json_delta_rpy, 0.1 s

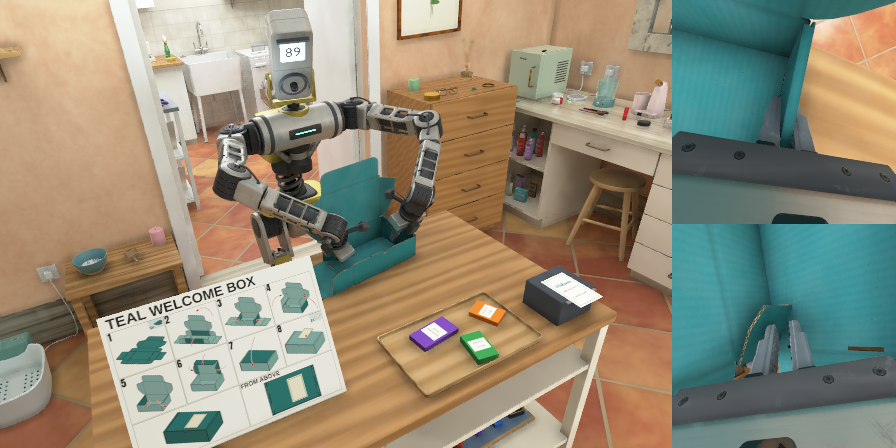R 403 -75 44, -51 34 -79, 86 13 -50, 14. L 410 133 31, -49 -4 -87, -7 100 0, 9. Base. Camera 1406 -639 800, -76 43 -49, 52 85 -6

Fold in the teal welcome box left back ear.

{"right": {"position": {"x": -4.8, "y": 4.7, "z": 0.0}, "rotation": {"roll": -1.0, "pitch": 0.1, "yaw": 0.5}}, "left": {"grip": 0.06}}
